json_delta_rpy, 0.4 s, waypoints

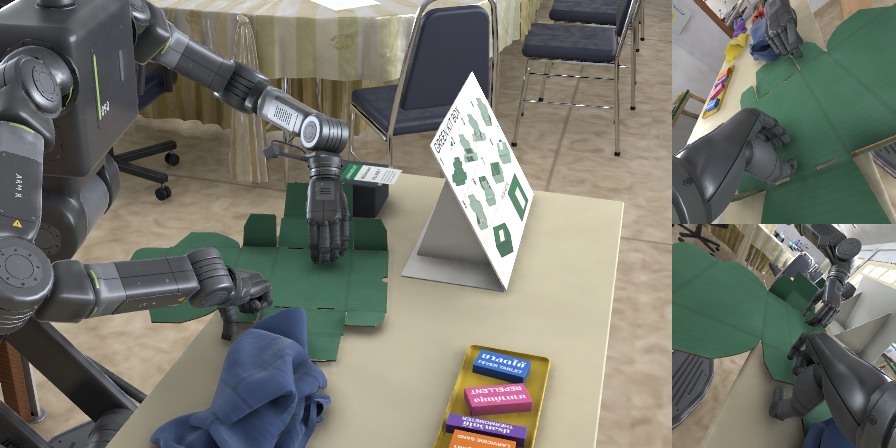R 312 -153 4, 4 21 -98, 22 95 22, 30, tips 16 16 107, 16 78 108, 6 43 74, -10 40 66, -22 39 60. L 411 80 18, 0 0 -100, -15 99 0, 27, tips 15 -26 124, 21 -66 125, 4 -68 125, -12 -68 122, -28 -69 110. Base. Camera 625 -1453 869, -10 88 -46, 99 12 0

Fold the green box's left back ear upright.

{"right": {"position": {"x": 0.0, "y": 21.3, "z": 9.0}, "rotation": {"roll": 4.5, "pitch": -1.2, "yaw": -0.2}, "thumb": {"thumb_x": 0.0, "thumb_y": 0.1, "thumb_z": 0.0}, "index": {"index_x": -0.3, "index_y": 0.0, "index_z": -0.1}, "middle": {"middle_x": 0.0, "middle_y": 0.1, "middle_z": 0.6}, "ring": {"ring_x": -0.5, "ring_y": 0.0, "ring_z": 0.1}, "little": {"little_x": 0.8, "little_y": 0.0, "little_z": 0.0}}, "left": {"position": {"x": -1.2, "y": 1.3, "z": -8.5}, "rotation": {"roll": 0.1, "pitch": 0.0, "yaw": 0.0}, "grip": 0.27, "thumb": {"thumb_x": -1.6, "thumb_y": -1.7, "thumb_z": 0.0}, "index": {"index_x": 0.2, "index_y": -1.5, "index_z": 0.5}, "middle": {"middle_x": -0.3, "middle_y": 0.7, "middle_z": 0.1}, "ring": {"ring_x": 0.2, "ring_y": -0.4, "ring_z": 0.4}, "little": {"little_x": 0.0, "little_y": 0.3, "little_z": 0.0}}}
